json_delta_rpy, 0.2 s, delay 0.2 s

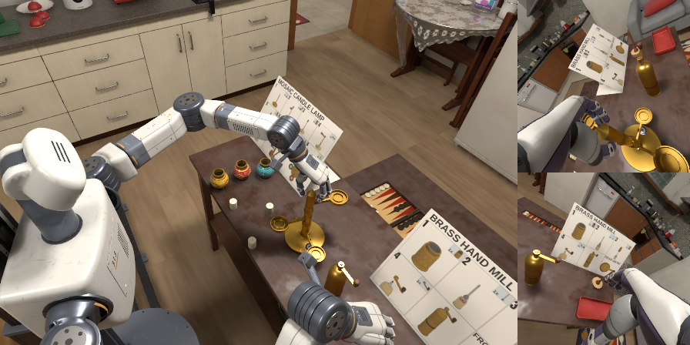R 600 -291 311, 0 0 -100, 100 0 0, 96, tips 15 -12 123, 21 106 124, 4 106 125, -13 107 122, -28 104 102. L 658 131 235, 0 0 -100, -80 60 1, 34, tips 15 -22 124, 24 -71 125, 6 -71 125, -10 -40 63, -22 -40 56. Base. Camera 360 -503 1044, 15 68 -72, 98 -21 0

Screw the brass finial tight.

{"left": {"position": {"x": 0.2, "y": -0.4, "z": -0.1}, "rotation": {"roll": -0.1, "pitch": 0.0, "yaw": 22.1}, "ring": {"ring_x": 0.0, "ring_y": -0.1, "ring_z": 1.0}}}
